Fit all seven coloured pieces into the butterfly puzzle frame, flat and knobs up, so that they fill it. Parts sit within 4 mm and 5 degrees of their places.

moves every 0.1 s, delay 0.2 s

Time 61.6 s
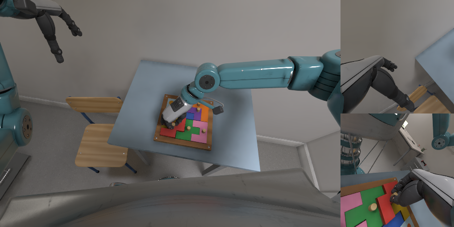C561 R502623305500600500407500462006t514535625i521555626m504556626e590556302 L427564342500600500491500400096t515512623i521394624m504394625e403573282

R500504500
R500504500
R500503500
R500503500
hold
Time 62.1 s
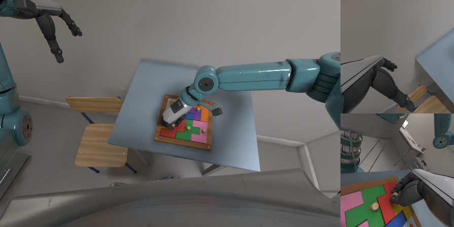C561 R502625305500600500407500462006t514535625i521555626m504556626e590557301 L427564342500600500491500400096t515512623i521394624m504394625e403573282

R500501500
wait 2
Rt501504499i500497499m500499499
R500500500t500501500i500500501m500499500
Rt500499500i500501500m500501500
Rt500498500i500502500m500502500
R500499500t500498500i500502500m500503500
R500498500t500497500i500503500m500503500
R500496500t501493500i499510499m500508500
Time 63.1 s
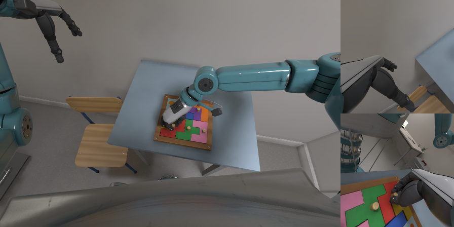C561 R502625305500600500407500462011t514532625i522558627m504558626e590557301 L427564342500600500491500400096t515512623i521394624m504394625e403573282

R501492500500501500500t501501500i499502499m500501500
R508478501500505500500t501498499i500505499m500504499
R518463503500511500500t500494499i500507499m500508499
R536454505500523500500t500487499i500514499m500514499
R551451507499533500500i500512500m500512500e559467464
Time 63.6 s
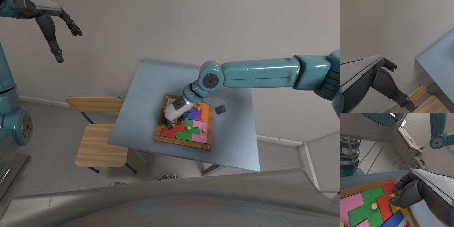C561 R506616306500600500405500470022t515528625i521565625m504565625e596552300 L427564342500600500491500400096t515512623i521394624m504394625e404573282

R552453507499534501500e555469457
R543458506500528500500
R526471504500517499500
R511485501499508500500
R503495501
